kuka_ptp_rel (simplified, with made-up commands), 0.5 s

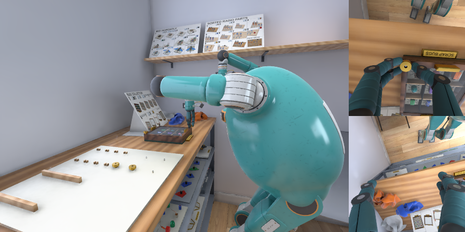R joints 143 116 -83 129 124 -110 -42, 291 -359 245, 0 0 -100, 0 100 0, 126, tips 0 -75 146, 12 74 147, -12 74 147. L joints 116 24 -75 93 -86 89 -164, 409 -99 60, 0 -1 -100, -22 98 -1, 17, tips 0 17 145, 12 -17 146, -12 -17 146. Torso joints 414. Base. Camera -43 822 299, 51 -84 -17, -86 -52 -3

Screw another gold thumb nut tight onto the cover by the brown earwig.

L: PTP_REL {A1 0.45, A2 0.08, A3 -0.36, A4 0.19, A5 0.28, A6 -0.36, A7 23.35}
L: GRIP(26.8)
L: SET_thumb({thumb_x 0.0, thumb_y 9.4, thumb_z 1.9})
L: SET_index({index_x 0.0, index_y -8.8, index_z 1.6})
L: SET_middle({middle_x 0.0, middle_y -8.4, middle_z 1.6})
